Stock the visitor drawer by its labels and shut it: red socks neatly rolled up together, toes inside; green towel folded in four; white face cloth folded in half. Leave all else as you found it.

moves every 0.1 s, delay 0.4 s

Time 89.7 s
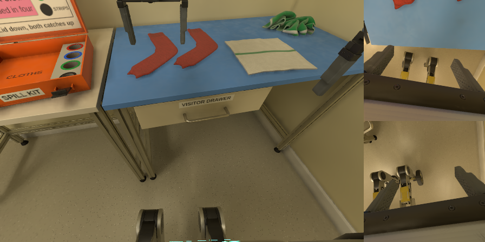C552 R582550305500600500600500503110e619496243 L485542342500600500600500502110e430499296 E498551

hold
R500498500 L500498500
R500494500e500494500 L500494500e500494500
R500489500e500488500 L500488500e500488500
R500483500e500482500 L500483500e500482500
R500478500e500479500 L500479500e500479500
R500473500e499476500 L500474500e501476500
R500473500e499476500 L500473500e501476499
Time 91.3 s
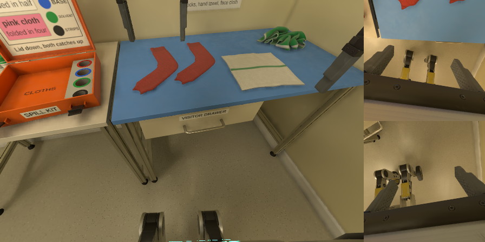C552 R582549305500600500600500503110e619496242 L485540342500600500600500502110e431499296 E498551

R500481500e500480500 L500480500e500481500
R500481500e500480500 L500481500e500480500
R500481500e501480500 L500481500e500480500
R500479500e500480500 L500480500e500480500
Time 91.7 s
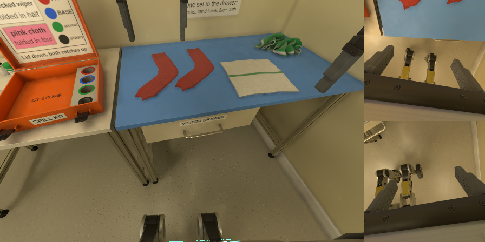C552 R582549305500600500600500503110e619496242 L485540342500600500600500502110e431499296 E498551

R500480500e500481500 L500480500e500480500
R500481500e500481500 L500480500e500480500
R500482500e501481500 L500482500e499481501
R500486500e501481501 L500486500e498482501
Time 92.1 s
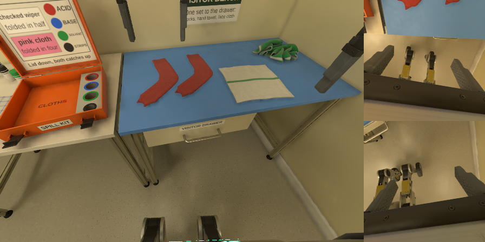C552 R582549305500600500600500503110e619496242 L485540342500600500600500502110e431499296 E498551

R500491500e501487501 L500491500e498487501
hold
hold
hold
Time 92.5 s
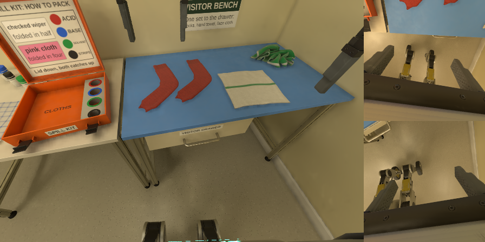C552 R582549305500600500600500503110e619497243 L485541342500600500600500502110e431499296 E498551

hold
hold
B500500499
B501500494
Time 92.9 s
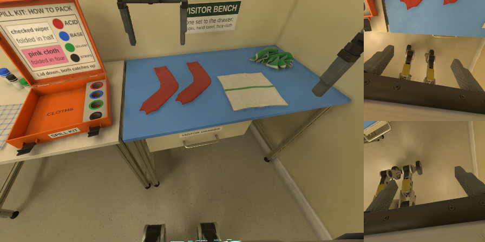C552 R582551305500600500600500503110e619496243 L485542342500600500600500502110e430499296 E498551

L500500500 B501500486
B502500476
L501500500 B503500466
R501500499 B504500457
B504500450
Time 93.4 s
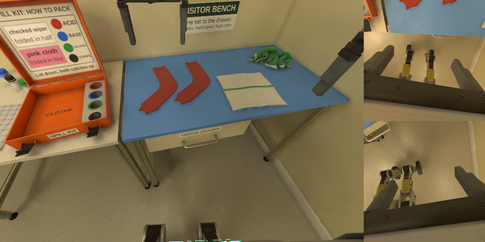C552 R582551305500600500600500503110e619496243 L485542342500600500600500502110e430499296 E498551

L501500500 B505500443
B505499436
B506499430
R501500500 B506500426
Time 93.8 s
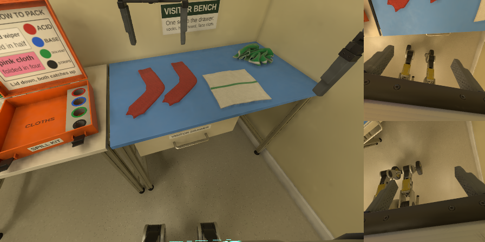C552 R582551305500600500600500502110e619496242 L485542342500600500600500502110e430499296 E498551

B507500422
B507500419
B507499417
L501500500 B507499416
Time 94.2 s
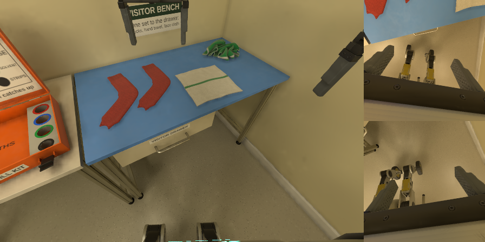C552 R582551305500600500600500503110e619497245 L485542342500600500600500502110e428499294 E498551

R500500499 B507499417
B507500418
B507500421
B507500425
